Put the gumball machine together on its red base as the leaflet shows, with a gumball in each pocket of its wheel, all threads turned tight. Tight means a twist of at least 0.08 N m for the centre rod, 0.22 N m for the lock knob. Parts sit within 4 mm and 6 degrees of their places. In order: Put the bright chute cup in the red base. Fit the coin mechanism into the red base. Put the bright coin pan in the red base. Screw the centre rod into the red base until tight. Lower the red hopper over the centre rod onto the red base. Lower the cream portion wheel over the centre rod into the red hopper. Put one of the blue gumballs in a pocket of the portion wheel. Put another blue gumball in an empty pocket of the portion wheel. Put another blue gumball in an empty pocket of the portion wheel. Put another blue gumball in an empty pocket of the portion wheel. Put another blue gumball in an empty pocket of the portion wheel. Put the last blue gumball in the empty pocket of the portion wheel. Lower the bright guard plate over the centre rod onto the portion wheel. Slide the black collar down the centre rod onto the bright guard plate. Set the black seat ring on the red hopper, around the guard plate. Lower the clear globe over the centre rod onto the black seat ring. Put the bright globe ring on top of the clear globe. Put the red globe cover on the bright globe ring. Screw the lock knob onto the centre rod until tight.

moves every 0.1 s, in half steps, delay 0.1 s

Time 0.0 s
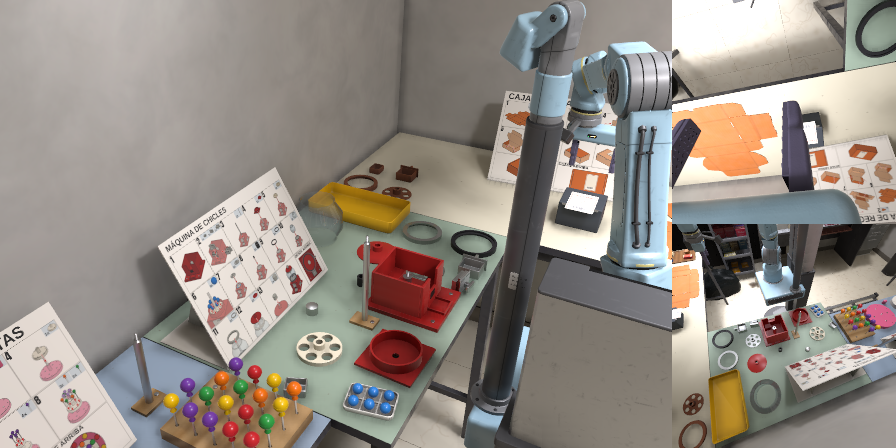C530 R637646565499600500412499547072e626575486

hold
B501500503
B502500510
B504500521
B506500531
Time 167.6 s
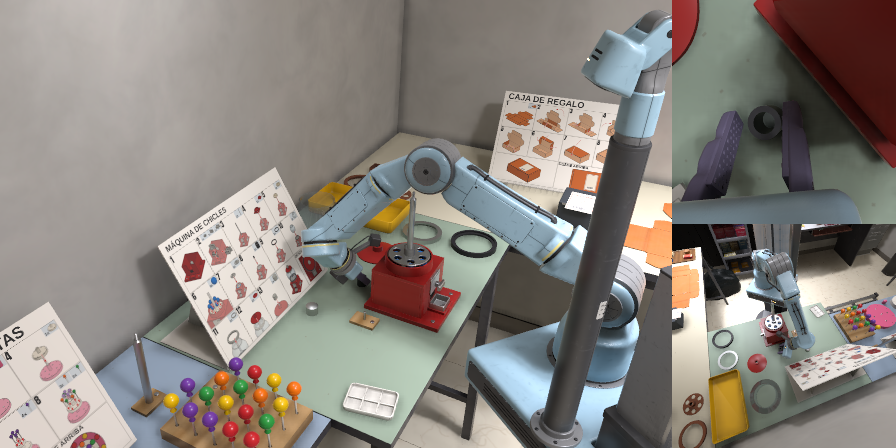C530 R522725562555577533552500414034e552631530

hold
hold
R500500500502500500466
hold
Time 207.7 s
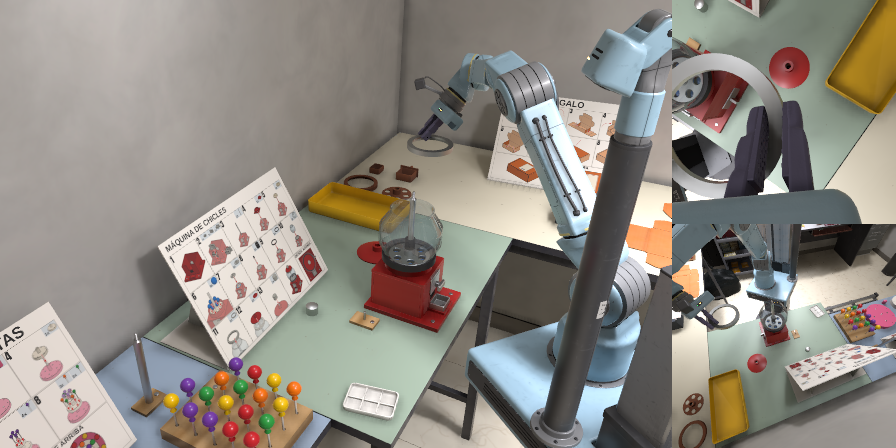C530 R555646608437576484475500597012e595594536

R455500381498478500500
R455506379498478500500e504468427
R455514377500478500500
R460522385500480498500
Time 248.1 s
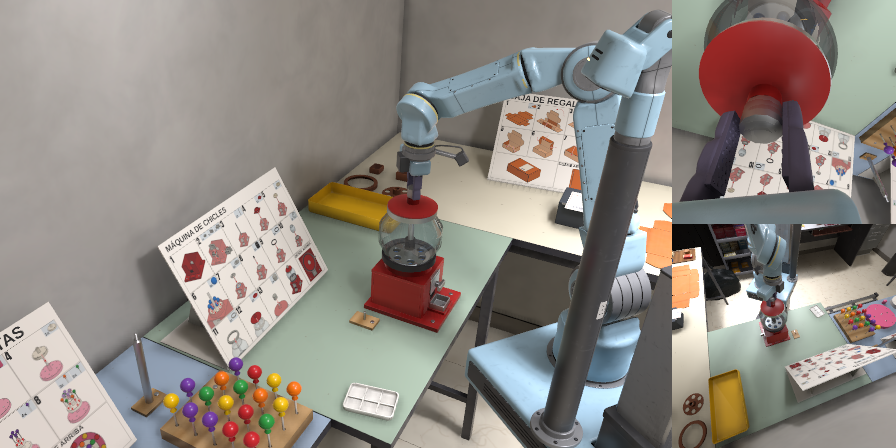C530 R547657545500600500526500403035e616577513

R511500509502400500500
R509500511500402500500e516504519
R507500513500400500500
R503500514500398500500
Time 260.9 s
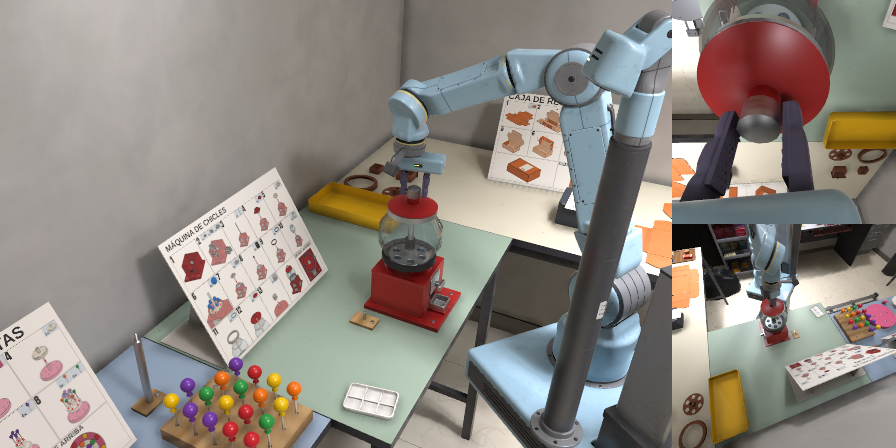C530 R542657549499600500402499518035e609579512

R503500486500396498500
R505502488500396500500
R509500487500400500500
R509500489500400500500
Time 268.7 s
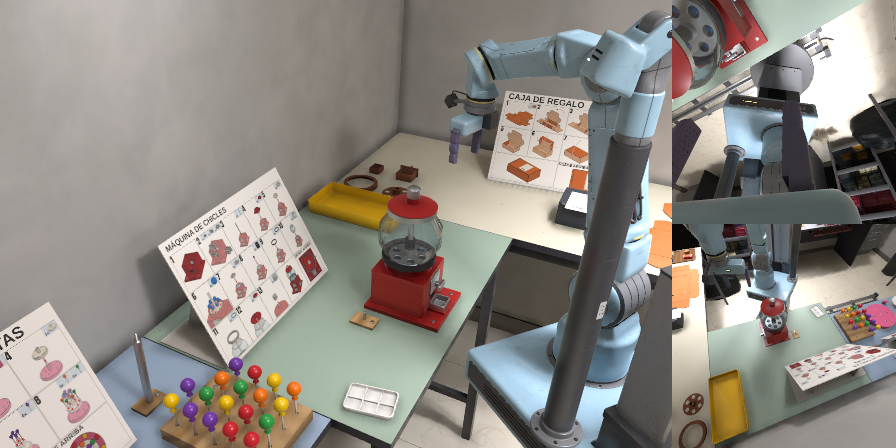C530 R583642573498600501571500571072e622574503

R540500525
R521500512
hold
hold
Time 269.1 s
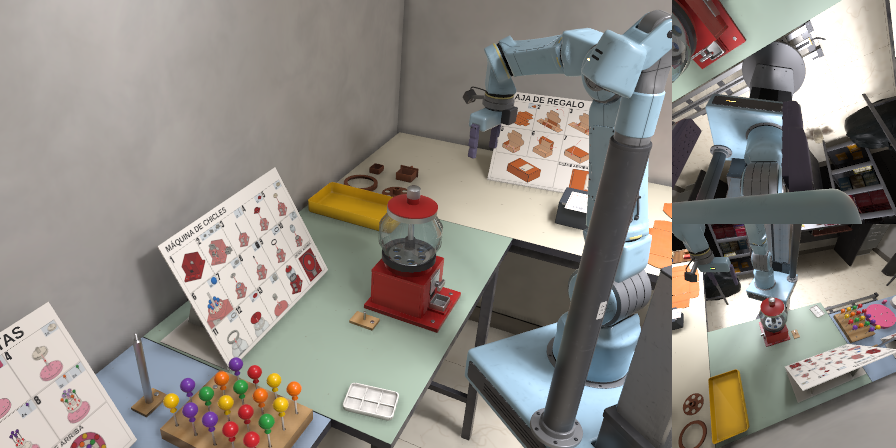C530 R593642579499600501571500571072e623575505

hold
hold
hold
hold
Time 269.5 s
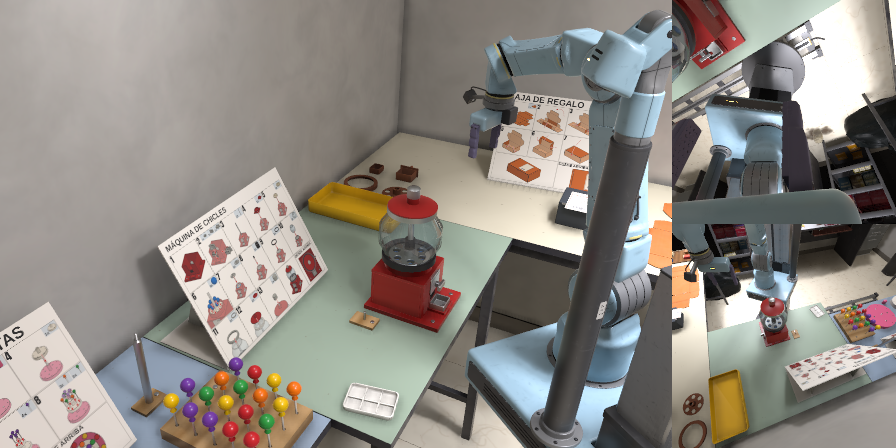C530 R593642579499600501571500571072e623575505

hold
hold
hold
hold
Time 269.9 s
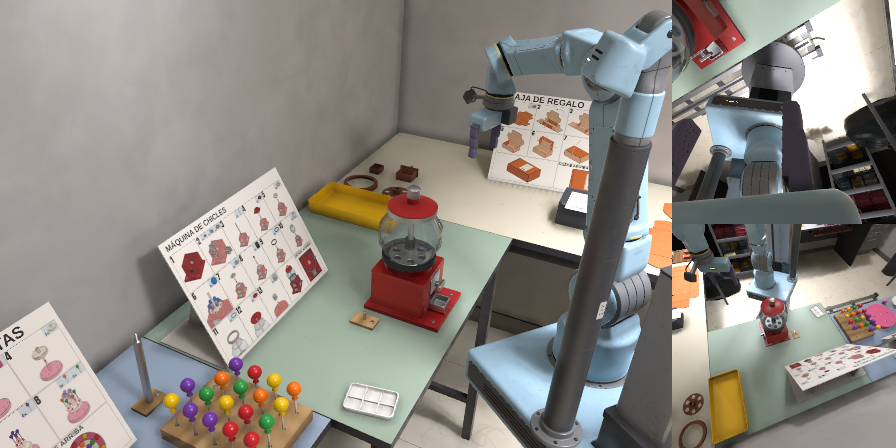C530 R593642579499600501571500571072e622575505

done
